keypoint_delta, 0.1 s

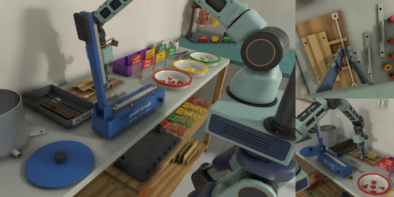R -159 488 993, 10 98 17, 86 0 -51, 16. Base. Camera 1307, 3 49 87, 100 -7 0

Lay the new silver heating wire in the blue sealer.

R500500500514500492486500508 B500500500
